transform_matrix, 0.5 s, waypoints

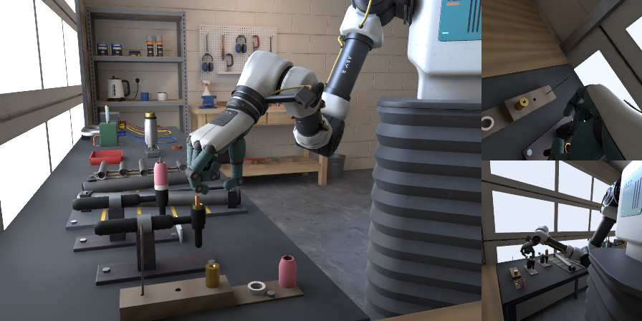R 492 -371 141, 5 -11 -99, 92 -37 8, 21, tips 17 22 106, 17 72 107, 7 44 74, -10 41 66, -21 39 59. Base. Camera 1029 -102 320, -90 -38 -20, -38 92 0
matrix: 0.378 0.925 0.046 0.492 0.922 -0.372 -0.109 -0.371 -0.083 0.083 -0.993 0.141; gripper: 0.021; thumb: 0.017 0.022 0.106; index: 0.017 0.072 0.107; middle: 0.007 0.044 0.074; ring: -0.010 0.041 0.066; little: -0.021 0.039 0.059
base: 0.000 0.000 0.000

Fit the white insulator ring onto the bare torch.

matrix: -0.121 0.990 0.069 0.519 0.981 0.130 -0.141 -0.307 -0.148 0.051 -0.988 0.118; gripper: 0.022; index: 0.017 0.073 0.108
